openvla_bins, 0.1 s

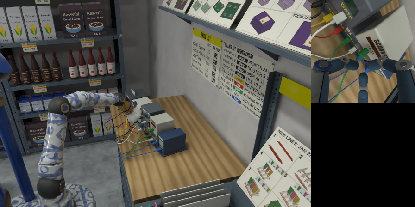R -61 131 1456, 55 61 57, 70 3 -71, 20, tips 0 -18 133, 16 9 132, -15 9 132. Base. Camera 1790, -2 -89 -46

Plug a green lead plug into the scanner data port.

128 128 128 128 128 128 36 128 128 128 128 128 128 128 128 128 127 129 128
